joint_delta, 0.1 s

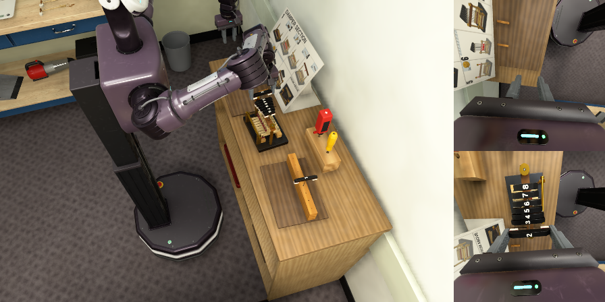R joints 113 3 -119 85 -65 25 78, 495 15 218, 0 -1 -100, -100 -6 0, 82. L joints 130 61 -130 109 -81 16 -134, 447 334 260, 0 0 -100, -100 -6 0, 33. Torso joints 841. Base. Camera 149 -869 1229, 11 54 -83, 96 -26 -4

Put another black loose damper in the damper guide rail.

R494499497499503495500495 B500500500
